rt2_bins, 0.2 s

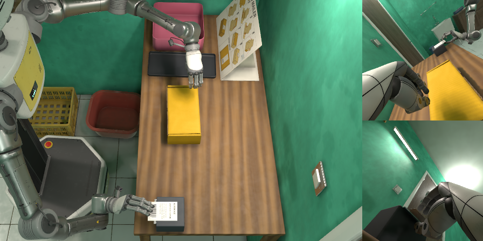R 581 -375 877, 95 -29 -7, 7 -2 100, 26, tips 15 30 134, 25 72 135, 6 72 135, -11 72 131. L 725 178 959, 7 -25 -97, -23 94 -26, 5, tips 17 -40 134, 25 -62 135, 6 -62 136, -11 -63 132. Base. Camera 668 -899 2418, 1 52 -85, 100 4 4

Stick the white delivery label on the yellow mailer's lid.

0 128 128 128 128 128 128 191 128 128 128 128 128 128 128 128 128 128 128 128 128 128 128 128 128 128 242 128 128 128 128 128 128 128 128 128 128 128 128 128 128 128
